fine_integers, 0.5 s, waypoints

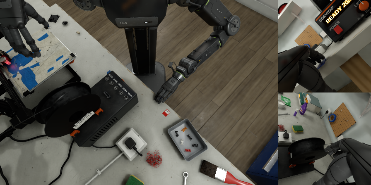R 417 -224 422, 0 0 -100, 100 0 0, 81, tips 13 -10 103, 18 89 104, 3 90 105, -11 90 102, -24 88 86. L 418 115 -18, 45 -40 -79, -59 53 -61, 81, tips 13 10 103, 18 -88 105, 3 -88 106, -11 -90 102, -24 -88 86. Camera 686 60 715, -36 -7 -93, -2 100 -7
41727,-22372,42201,-22201,-22208,-9,8060,1253,-1035,10329,1775,8898,10428,330,8962,10528,-1055,8989,10218,-2365,8784,8576,41782,11525,-1786,-11279,25076,-8518,8060,1269,1043,10327,1778,-8802,10462,338,-8786,10560,-1054,-9008,10211,-2366,-8790,8573

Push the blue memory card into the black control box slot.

41746,-22372,42197,-22208,-22211,-19,8060,1252,-1034,10329,1776,8898,10428,330,8961,10529,-1056,8989,10218,-2365,8784,8576,42257,11156,-1214,-10963,24754,-9209,8060,1264,1034,10330,1778,-8902,10462,338,-8886,10560,-1056,-9012,10209,-2366,-8787,8575
